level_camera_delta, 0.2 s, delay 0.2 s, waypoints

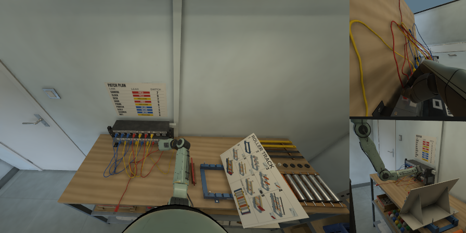R -83 826 593, -8 73 68, -99 0 -11, 0, tips 25 51 148, 21 69 151, 7 53 87, -14 48 77. Base. Head 0 41. Camera 902, 0 66 75, 100 0 0

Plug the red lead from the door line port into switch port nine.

R498500494501501500506t495487500i500506499m500500502r500500503 B501500499 E499500
